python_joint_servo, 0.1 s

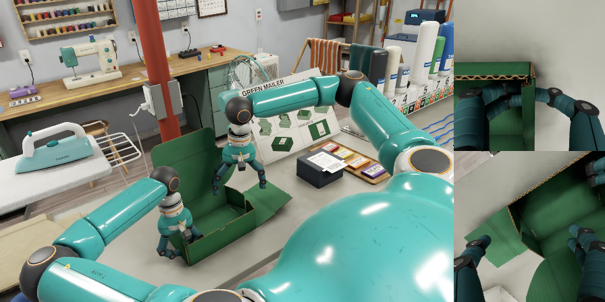R joints 119 61 -80 106 100 -83 11, 497 -104 131, 6 5 -100, 50 87 7, 118, tips 0 -68 145, 12 67 147, -12 67 146. L joints 97 52 -68 101 87 -90 -25, 488 106 17, -6 0 -100, 9 100 -1, 5, tips 0 11 128, 12 -11 130, -12 -10 129. Torso joints 396. Base. Camera -115 323 674, 73 -47 -49, -59 -80 -9
right.servo_j([2.076, 1.058, -1.393, 1.847, 1.745, -1.455, 0.194])
right.gripper.move(0.118)
right.move_thumb(0.000, -0.068, 0.145)
right.move_index(0.012, 0.067, 0.147)
right.move_middle(-0.012, 0.067, 0.146)
left.servo_j([1.694, 0.906, -1.195, 1.765, 1.514, -1.570, -0.441])
left.gripper.move(0.005)
left.move_thumb(0.000, 0.011, 0.128)
left.move_index(0.012, -0.011, 0.130)
left.move_middle(-0.012, -0.010, 0.129)
torso.move(0.396)
base.move(0.000, 0.000, 0.000)

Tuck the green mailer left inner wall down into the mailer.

right.servo_j([2.087, 0.981, -1.403, 1.757, 1.761, -1.442, 0.030])
right.move_index(0.012, 0.067, 0.146)
left.servo_j([1.695, 0.907, -1.195, 1.765, 1.517, -1.571, -0.443])
left.gripper.move(0.000)
left.move_thumb(0.000, -0.001, 0.121)
left.move_index(0.012, 0.000, 0.122)
left.move_middle(-0.012, -0.001, 0.125)
torso.move(0.395)
